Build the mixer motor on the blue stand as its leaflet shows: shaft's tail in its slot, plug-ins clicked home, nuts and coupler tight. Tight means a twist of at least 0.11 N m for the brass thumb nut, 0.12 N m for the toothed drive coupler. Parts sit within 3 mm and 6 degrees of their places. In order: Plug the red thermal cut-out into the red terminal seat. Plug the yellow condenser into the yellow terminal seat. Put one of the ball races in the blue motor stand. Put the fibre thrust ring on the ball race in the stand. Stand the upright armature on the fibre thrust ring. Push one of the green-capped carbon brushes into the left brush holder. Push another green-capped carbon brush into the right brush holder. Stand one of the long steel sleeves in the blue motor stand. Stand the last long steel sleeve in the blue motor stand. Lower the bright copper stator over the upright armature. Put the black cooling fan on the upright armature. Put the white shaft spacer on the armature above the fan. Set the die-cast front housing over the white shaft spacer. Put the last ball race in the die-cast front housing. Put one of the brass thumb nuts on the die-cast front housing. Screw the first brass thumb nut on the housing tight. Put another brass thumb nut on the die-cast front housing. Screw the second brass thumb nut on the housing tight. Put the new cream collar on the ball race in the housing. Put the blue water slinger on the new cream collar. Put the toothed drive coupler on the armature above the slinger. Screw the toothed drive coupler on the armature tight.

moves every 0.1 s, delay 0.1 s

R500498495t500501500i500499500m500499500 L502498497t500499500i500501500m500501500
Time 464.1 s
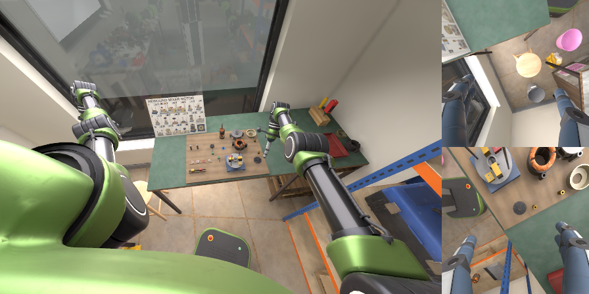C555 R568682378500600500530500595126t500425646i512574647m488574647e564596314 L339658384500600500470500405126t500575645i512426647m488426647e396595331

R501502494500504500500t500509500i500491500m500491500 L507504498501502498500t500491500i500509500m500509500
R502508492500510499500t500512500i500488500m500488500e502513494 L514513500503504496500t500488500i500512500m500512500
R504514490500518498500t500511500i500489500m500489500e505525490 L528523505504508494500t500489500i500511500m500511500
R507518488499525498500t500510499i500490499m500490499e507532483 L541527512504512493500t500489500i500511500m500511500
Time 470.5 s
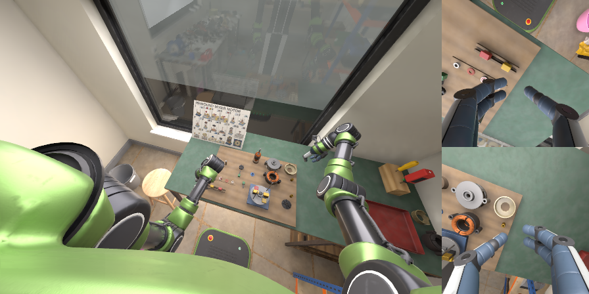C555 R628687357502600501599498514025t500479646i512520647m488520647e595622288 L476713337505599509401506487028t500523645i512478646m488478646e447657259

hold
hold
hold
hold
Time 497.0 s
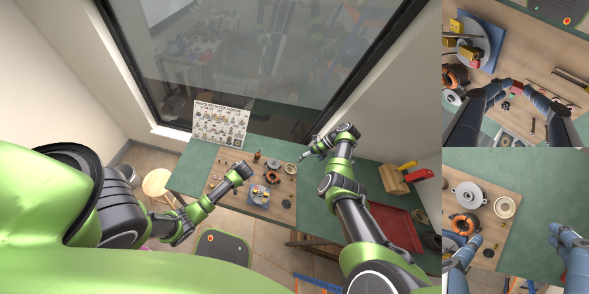C555 R628687358502600501599498514108t500437645i512562646m488562646e595621289 L524711331529595513404530501020t500520649i512488648m488478647e458656269

L560496494501501500500
L556505495500501505500
L543512496499500510500
L527515498497500513500
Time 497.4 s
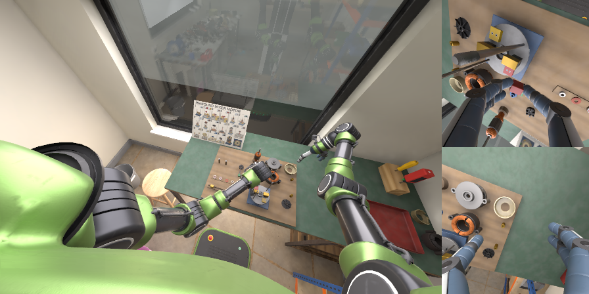C555 R628687358502600501599498514108t500437645i512562646m488562646e595621288 L546709329530594514405530502020t500520649i512488648m488478647e472653275

L512514499496500512500
L504511499496500509500
L499506499497500505500
L498502499
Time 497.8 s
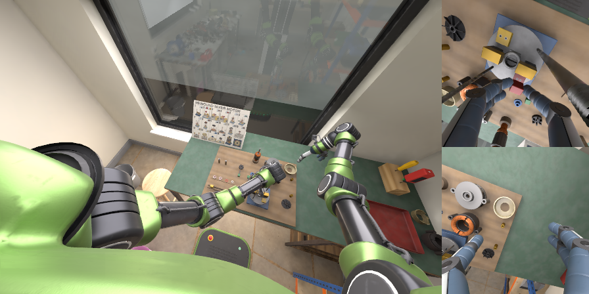C555 R627687358502600501599498513108t500437645i512562646m488562646e594621288 L552714328517598510401517501020t500520649i512488648m488477647e484647281

hold
hold
hold
L500500500501499502500
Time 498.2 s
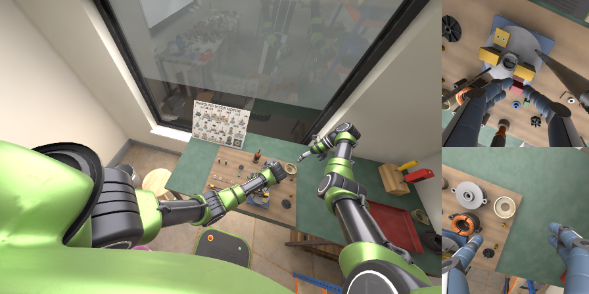C555 R628687358502600501599498514108t500437645i512562646m488562646e595621288 L552715328515599509401515501020t500520649i512488648m488477647e486646282

L500501500501498503500
L501501500502498504500
L500501499502498503500
L500502499501499503500
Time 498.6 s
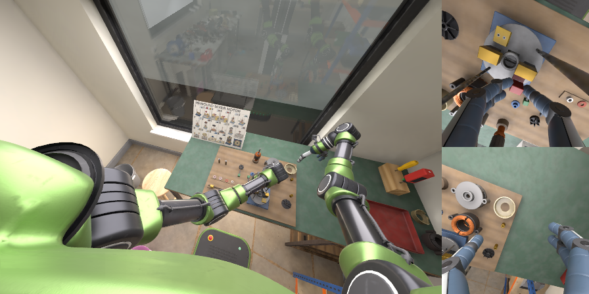C555 R628687358502600501599498514108t500437645i512562646m488562646e595621288 L553715329511599510401511499020t500520649i512488648m488477647e488645282

L500503499500499503500
L500504500498499503500
L500505500498498504500
L500506500497497505500
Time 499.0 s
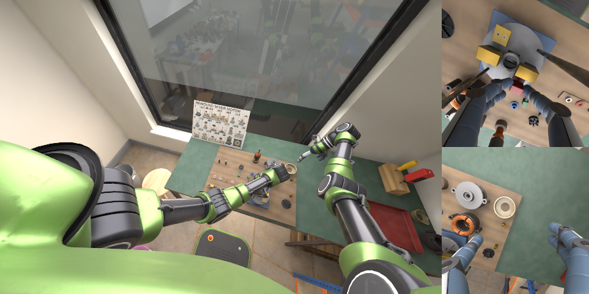C555 R628687358502600501599498514108t500437645i512562646m488562646e595621288 L553717329507599510400507497020t500520649i512488648m488477647e491643283

L501505500497497505500
hold
Li500499499
Li500497499
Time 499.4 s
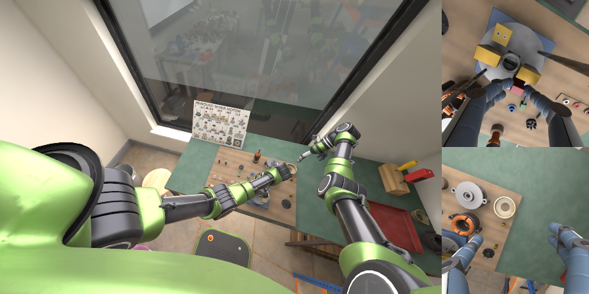C555 R628687358502600501599498514108t500437645i512562646m488562646e595621288 L553718329501600507400502494020t500521649i512489648m488477647e496640286

L499500500500500500500i500496499
hold
Li500501499
Li500503499
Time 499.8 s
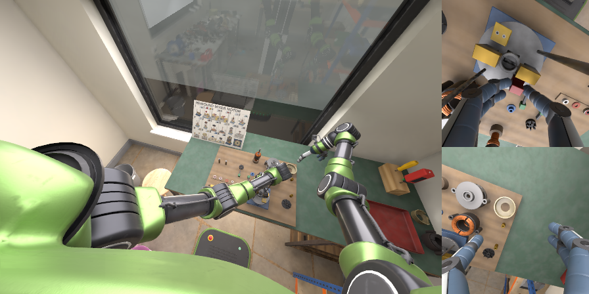C555 R628687358502600501599498514108t500437645i512562646m488562646e595621288 L553719329501600507400501494021t500520648i512485647m488477647e497639286

hold
L500500499i500503500
Li500505500
hold
Li500505500
Li500505499
L499501499i500506498
hold
L499500499
L499498499501501498500
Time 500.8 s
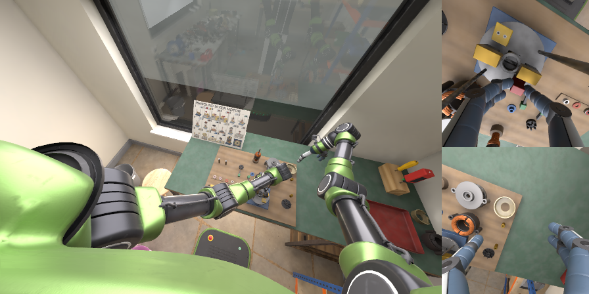C555 R628687358502600501599498514108t500437645i512562646m488562646e595621288 L553719329501600507400501494020t500521649i512489647m488477647e497639287

L498496499
L498496499501501498500
hold
hold
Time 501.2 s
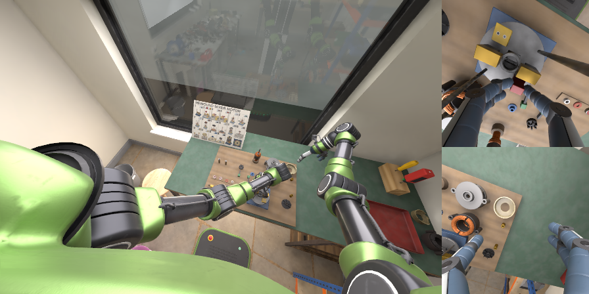C555 R628687358502600501599498514108t500437645i512562646m488562646e595621288 L553718329503600508400503495021t500521649i512488648m488477647e495640285

L499498499501500499500
hold
hold
hold
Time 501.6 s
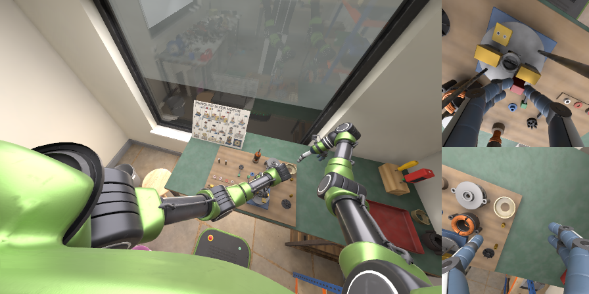C555 R628687358502600501599498514108t500437645i512562646m488562646e595621288 L553718329504600509400504495021t500521649i512488648m488477647e494641285

R498509496500503500500 Lt500498499i500500499
R497519490500507500500 L499499500t500499500i500501500
R496529476500513500500 Lt500502500i500499500m500498500
R495530463500517499500 Lt500503500i500497500m500497500
R493526450500520499500 Lt500504500i500496500m500495500
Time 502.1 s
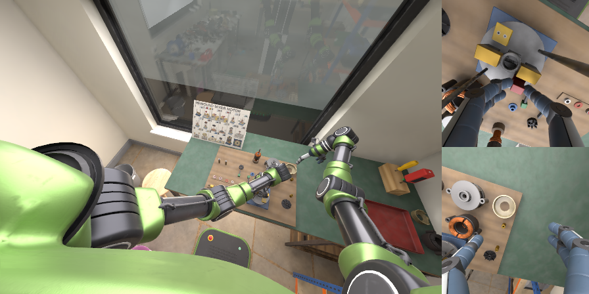C555 R627693355502600501600498506108t500437645i512562646m488562646e594625285 L553718329504600509400504495022t500522649i512487648m488477647e494641285

R491519443500521499500 Lt500507499i500489500m500493500
R490512439500522500500 L498497498501501497500t500503498i500492500m500496500
R490507438500522500500 L497493498503503494500t500499497i500495499m500501500
R490503438500522500500 L497488499504504492500t500496498m500505500
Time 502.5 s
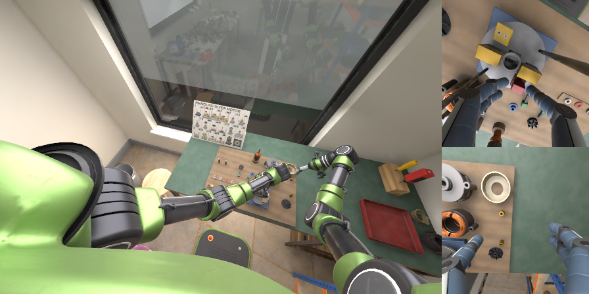C555 R625701337503600500598497482108t500437645i512562646m488562646e585642267 L553718329504600509400505495035t500528648i512479648m488471647e494641285

R491500439499521499500 L496484499505504491500m500507499
R491498443499519500500 L494480499506505489500m500505500
R492497449499517500500 L488480499506506488500m500503500
R494497459499513500500 L471484500504509491500
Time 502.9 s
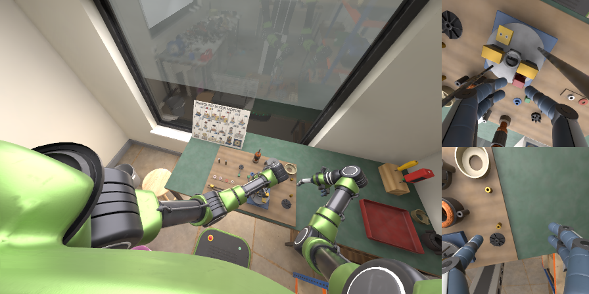C555 R622701316503600499591497458108t500437645i512562646m488562646e575652249 L553713329516598514401516501030t500524646i512478647m488477647e486647281

R495497470499509500500 L453491502501512495500
R496498482500505500500 L440500503498514502500
L436507503497516508500
L436511503496516512500
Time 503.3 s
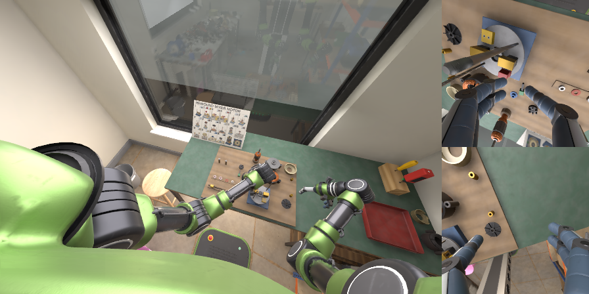C555 R621701305503600499584497446108t500437645i512562646m488562646e568655241 L540709330525596513404523514029t500524646i512478647m488478647e470654275

R500499500 L437512503495517513500
L437512503496517512500
L435512503497517510500
L433511502498517508500
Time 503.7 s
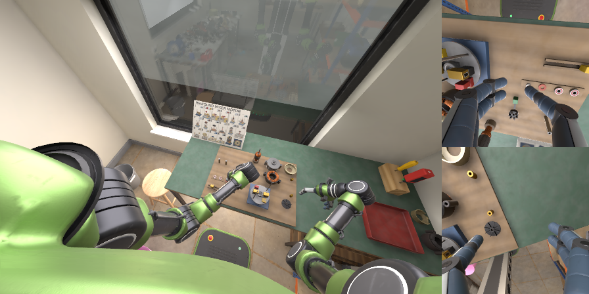C555 R621701304503600499584497446108t500437645i512562646m488562646e568655240 L519713331513599504406511533029t500524646i512478647m488478647e460656270

L433510502499516506500
L437509502500515505500
L443508502500513504500
L456509501500511504500
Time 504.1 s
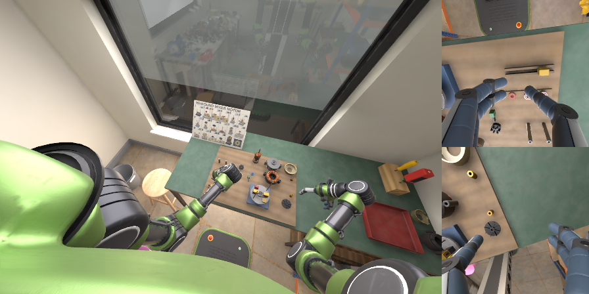C555 R621701304503600499584497446108t500437645i512562646m488562646e568655240 L496717332505600500414505550029t500524646i512478647m488478647e448657261

L469510500500508503500
L483507500
hold
L497501499
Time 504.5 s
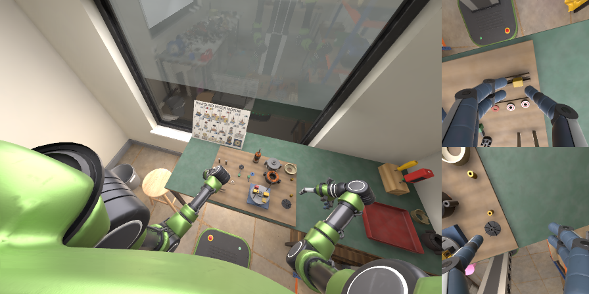C555 R621701304503600499584497446108t500437645i512562646m488562646e569655240 L484720333502600499420502559029t500524646i512478647m488478647e444657256

R499499499
L499500499
hold
L499503500
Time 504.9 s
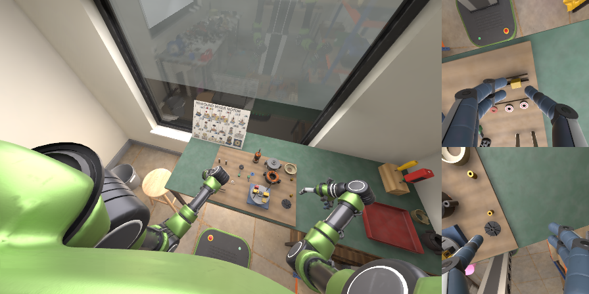C555 R621701304503600499584497446108t500437645i512562646m488562646e568655240 L483720333502600499420502560029t500524646i512478647m488478647e443657255

L500510500500501500500
L500516500
L500518499
L499516499
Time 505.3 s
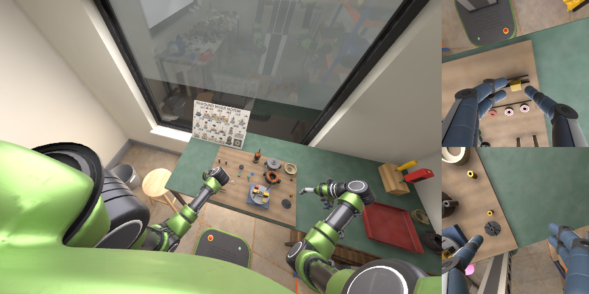C555 R621701304503600499584497446108t500437645i512562646m488562646e568655240 L483724333501600499420502560029t500524646i512478647m488478647e444657256

L499513499
L499509500
L499506500
L499504500
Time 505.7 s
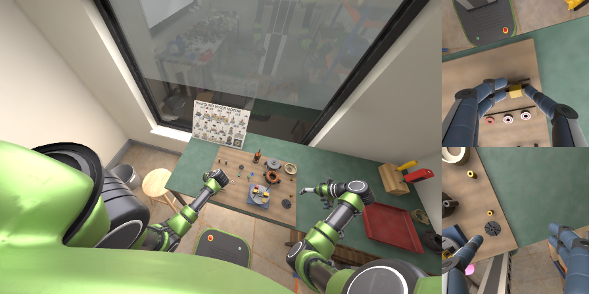C555 R621701304503600499584497446108t500437645i512562646m488562646e568655240 L483729333501600499420502560029t500524646i512478647m488478647e444657256

hold
hold
hold
Lt500492500m500507501
Lm500506501
